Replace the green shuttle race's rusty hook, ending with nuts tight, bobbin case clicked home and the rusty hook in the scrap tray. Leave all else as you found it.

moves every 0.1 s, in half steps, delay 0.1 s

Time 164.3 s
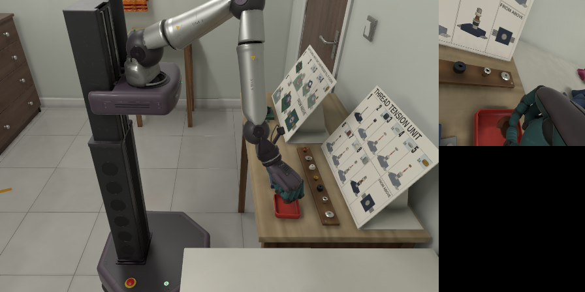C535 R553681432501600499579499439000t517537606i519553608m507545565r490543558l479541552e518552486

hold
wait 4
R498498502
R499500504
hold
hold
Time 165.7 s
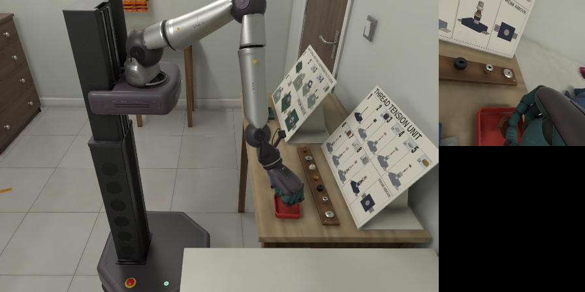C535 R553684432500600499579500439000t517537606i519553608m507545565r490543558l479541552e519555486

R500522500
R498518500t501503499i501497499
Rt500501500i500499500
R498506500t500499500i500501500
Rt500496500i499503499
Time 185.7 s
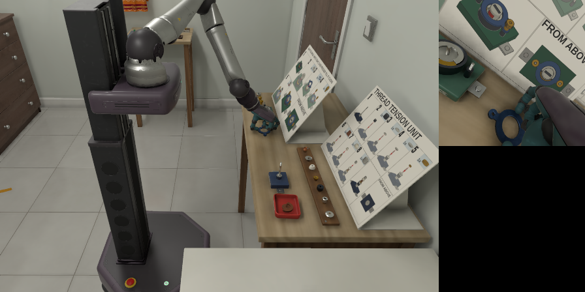C535 R548691546500600500600500501029t516517607i516578608m507544568r491541561l479540555e484569579

hold
R498496498m500500497r500501497l500500498
R498492498
R500486498
R500478498m500501498r500501499l500501499
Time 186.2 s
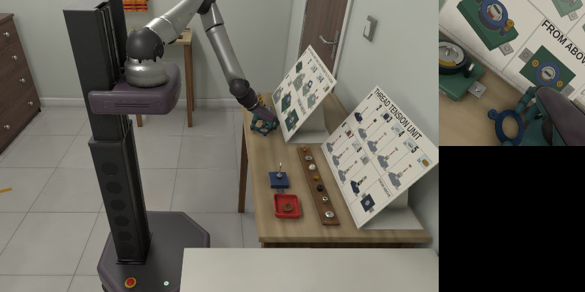C535 R548691546500600500600500501029t516517607i516578608m507544564r490541557l479540552e484568579

R500474498
R498474498
R498478498r500501499l500501499
hold
hold
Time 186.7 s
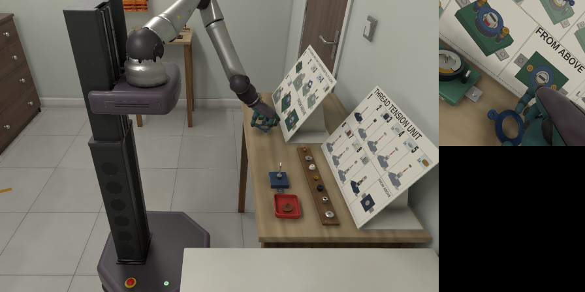C535 R548686546500600500600500501029t516517607i516578608m507545563r490542556l478542551e484563578

hold
hold
R500486498
R498476498e491480498
R498464500
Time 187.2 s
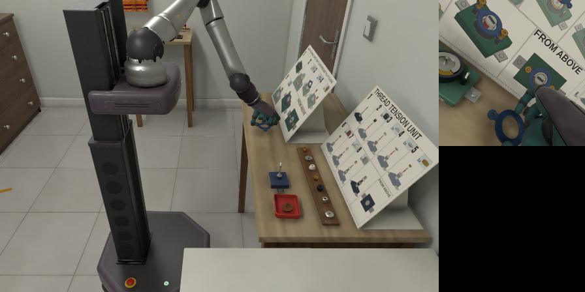C535 R549685546500600500600500501029t516517607i516578608m507545563r490543556l478542551e484562577

R499458506
R503456526
R505460548502500502500
R509468580
R513478601504498501500
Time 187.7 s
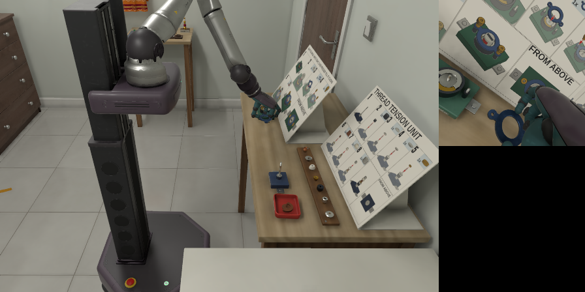C535 R549677553499600501600501501029t516517607i516578608m507545563r490543556l478542551e480553575

R513486615504498501500
R514494617504498501500
R512500606504498501500
R511506590
R506512566
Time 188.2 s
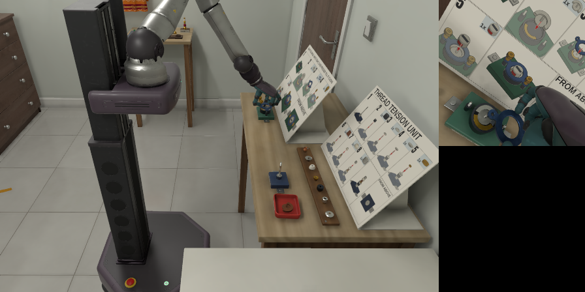C535 R553676575498600503600502502029t516517607i516578608m507545563r490543556l478542551e477551576

R504514544
R500512522502500500500
hold
hold
hold
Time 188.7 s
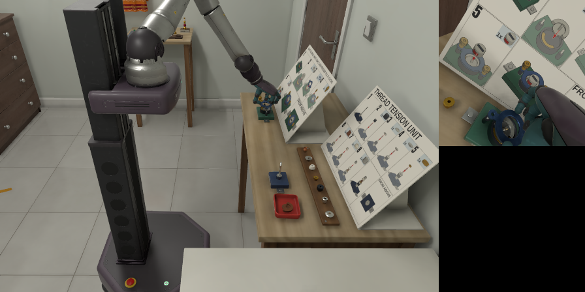C535 R553679581498600504600502502029t516517607i516578608m507545563r490543556l478542551e476554578

hold
R500500498
R500504498500498502500
R500508498
R500510498
R498512498
R498512498
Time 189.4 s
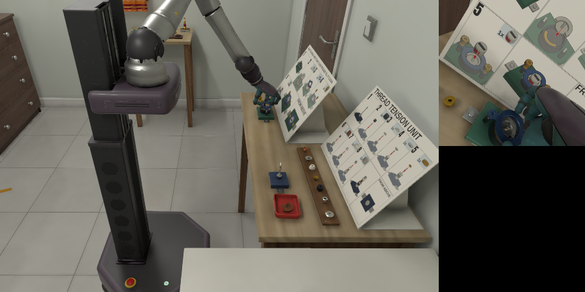C535 R553680581497600504600503503029t516517607i516578608m507545563r490543556l478542551e478555577

R498512498
R498510500
Rt499507498
hold
R498500498
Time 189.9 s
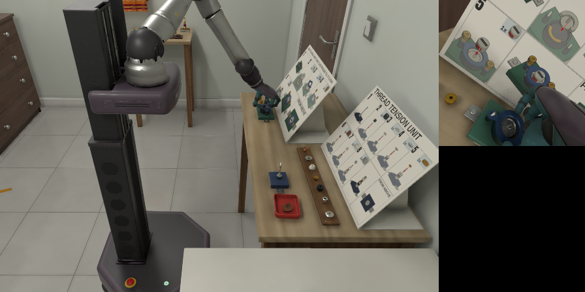C535 R553682581497600504600503503029t516517607i516577608m507545563r490543556l478542551e478557578

hold
hold
Rt499504499i501495499
Rt501500500i500499500
Rt500498501i500502502
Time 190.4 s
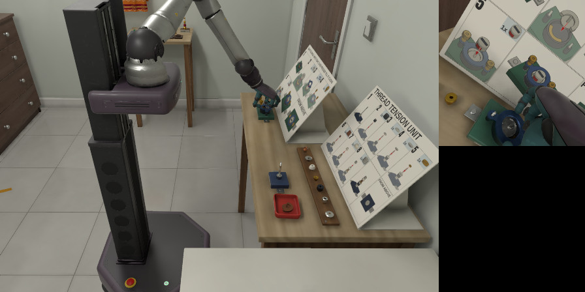C535 R553683581497600504600503503029t516517607i516578608m507545563r490543556l478542551e478557578

Rt499496503i499504505
Rt499495504i499504504m500500501
Rt499497502i499502501m500499505r500500503l500500503
Ri500500499m500499506r500499504l501498505
Rm500500506r500498507l501497505
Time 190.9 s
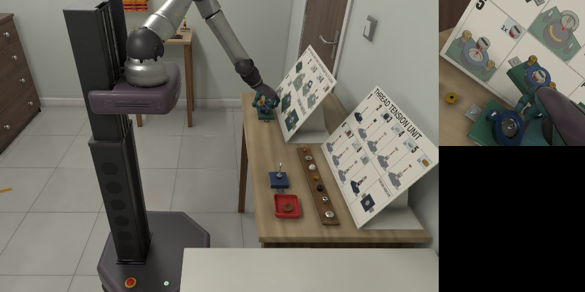C535 R553683581497600504600503503035t515512611i515581612m507544566r490542557l478542552e478557578

Rm500500506r500499504l501498505
Rm500499505r499500504l500500503
Rr500500502l500500502
Rm500500502r500500502l500500502
Rr500500502
R500488498r500500502
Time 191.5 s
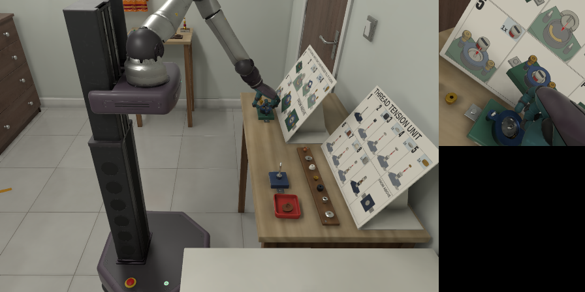C535 R553683581497600504600503503035t515513610i515581611m507544574r490541565l479539559e478557578

R500476500t501505496i501494496r500499501
R499464504t502512496i502488496r500499501
R497458515500500498500
R493460540498502498500t500502499i500499499
R490468565495502497500t500502499i500499499m500500498r500500498l500500499
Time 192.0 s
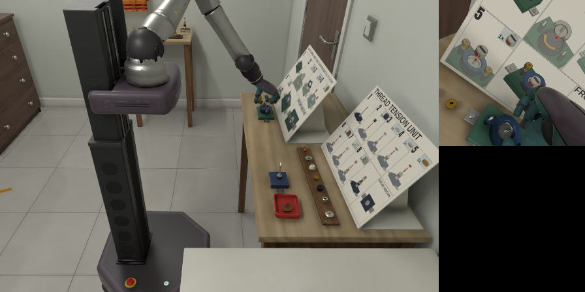C535 R553677583498600504600502503019t517523607i517570607m507544574r490540566l479539559e476552577

R487482592495502497500t500499500i500498500m499500500r500501500l501500500
R484498601495502497500t500502500r500501500
R485520592495504497500t501500500i500500501m500500501r500500501l500500501e469546532
R487536574t500504499i500498499m500500499r500500499l500500499e481554530
R492544546t500501500i500499500m501500500r500499500l500499500e490554524
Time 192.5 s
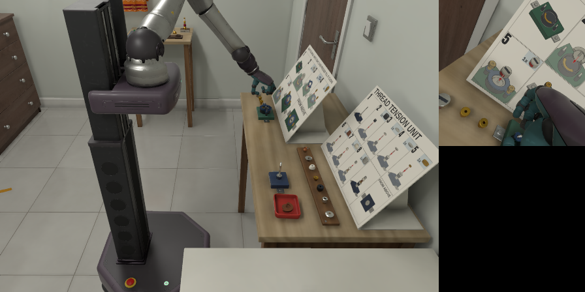C535 R551677601500600500600500501018t517524606i517570608m506544574r490540566l479539559e469558582

R495540525t500503499i501496499m500500499r500500499l500500499
R496526509t500499501i500501501m500500501r500500501l500500501
Rt501500500i500501500
R498504498t500500501
hold
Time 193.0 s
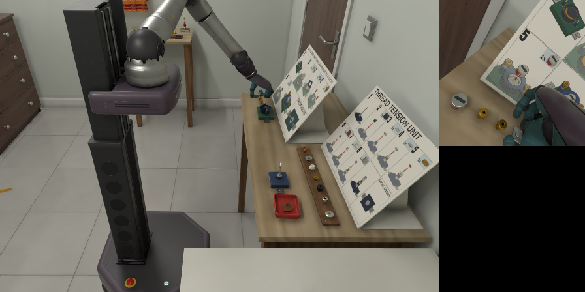C535 R551683605500600500600500501016t517525606i517569607m506544574r490540566l479539560e468564585

hold
hold
R505504505
R508510511
R508516511
R503520506
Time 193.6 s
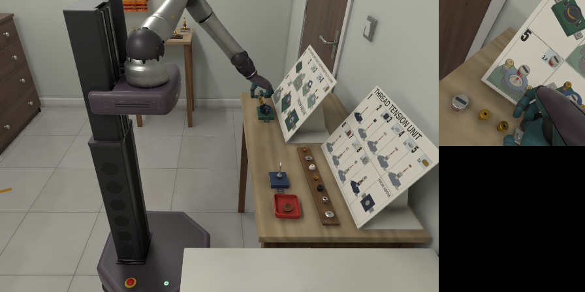C535 R552684606500600500600500501016t517526607i517569607m506544574r490540566l479539560e469566585

R500522502
R498520498
R498514498
hold
hold
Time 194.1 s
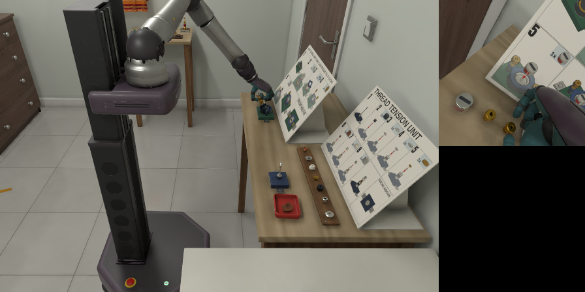C535 R552688606500600500600500501016t517526607i517569607m506544574r490540566l479539560e470569586

Rt500505500i500496501
hold
Ri501495500
Ri501495500
Ri501495500
